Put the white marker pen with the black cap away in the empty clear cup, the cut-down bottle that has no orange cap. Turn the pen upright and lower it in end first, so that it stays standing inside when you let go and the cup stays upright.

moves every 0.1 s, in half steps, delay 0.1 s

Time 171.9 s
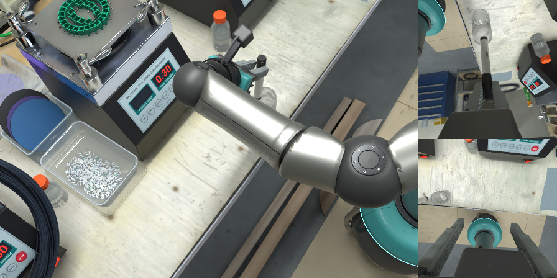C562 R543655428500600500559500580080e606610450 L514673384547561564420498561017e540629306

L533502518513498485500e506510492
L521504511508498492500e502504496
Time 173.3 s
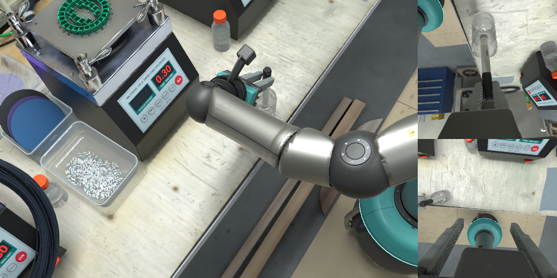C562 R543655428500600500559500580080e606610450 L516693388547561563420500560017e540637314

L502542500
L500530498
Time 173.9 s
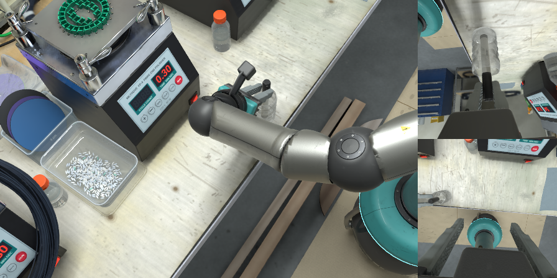C562 R543655428500600500559500580080e606610450 L516700388547562563420500560017e541640317

L500502500500500500528
hold
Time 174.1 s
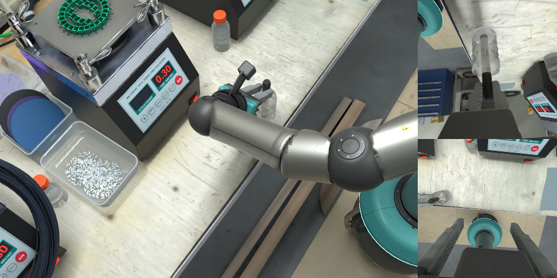C562 R543655428500600500559500580080e606610450 L516700388547562563420500560023e541640317

hold
hold
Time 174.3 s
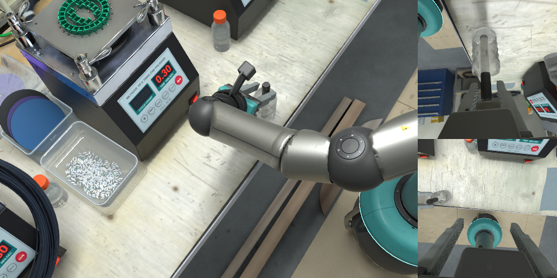C562 R543655428500600500559500580080e606610450 L516701388547562563420500560041e541641317

hold
hold
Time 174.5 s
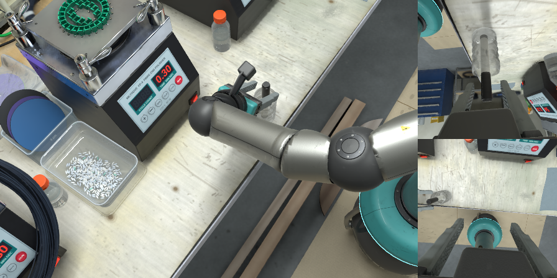C562 R543655428500600500559500580080e606610450 L516701388547562563420500560045e541641317

L498498496500500500536
L485486481
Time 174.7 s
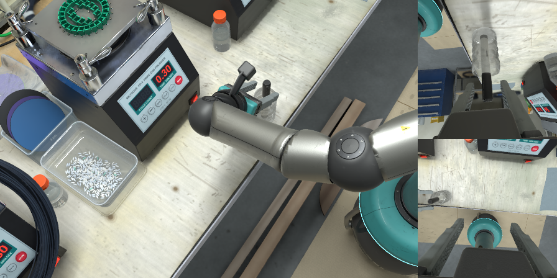C562 R543655428500600500559500580080e606610450 L516700388547562563420500560045e541640317

L470470463
L460454452
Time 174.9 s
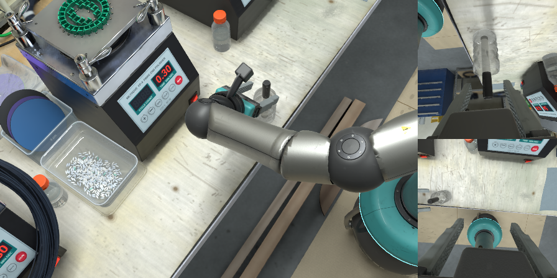C562 R543655428500600500559500580080e606610450 L513697384547562563420500560063e540639316

L458442448
L464444456
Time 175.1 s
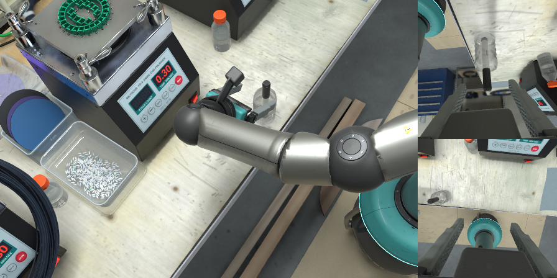C562 R543655428500600500559500580080e606610450 L508691378547561563420500560080e540636315

L477456469e490472498
L489476484
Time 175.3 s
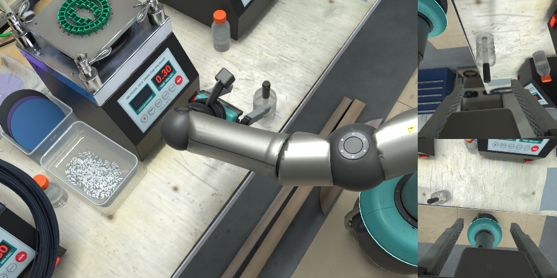C562 R543655428500600500559500580080e606610450 L505686374547561563420500560080e539633315

L496492494
hold
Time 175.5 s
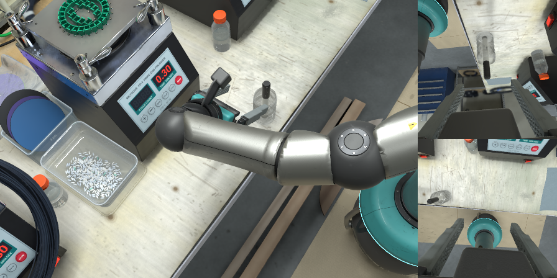C562 R543655428500600500559500580080e606610450 L505685373547561563420500560080e538632314

L500500502
hold
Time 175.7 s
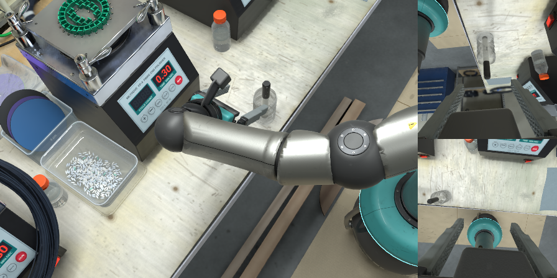C562 R543655428500600500559500580080e606610450 L505685373547561563420500560080e538632315

hold
hold
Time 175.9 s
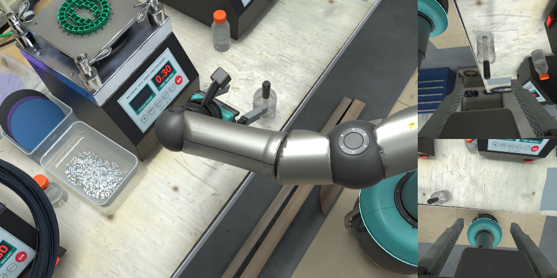C562 R543655428500600500559500580080e606610450 L505685373547561563420500560080e538632315

hold
hold
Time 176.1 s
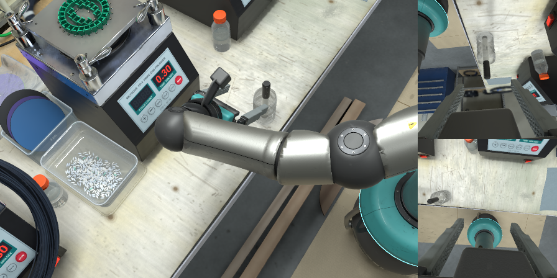C562 R543655428500600500559500580080e606610450 L505685374547561563420500560080e538632315

hold
hold
